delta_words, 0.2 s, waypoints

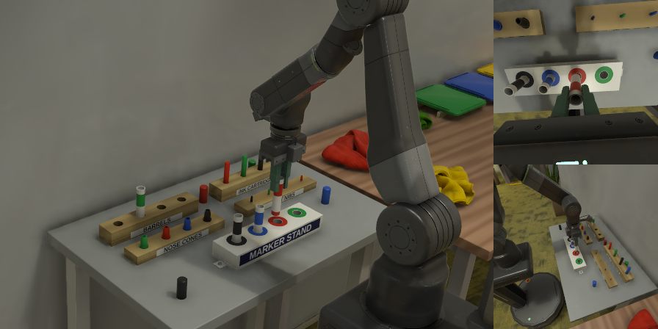R 141 821 1564, 0 100 0, 69 0 72, 20. Base. Camera 960, 4 44 90, 100 -8 0

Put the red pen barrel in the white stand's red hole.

R right 7 down 4 near 2 tipaway 0 close 4 B500500500
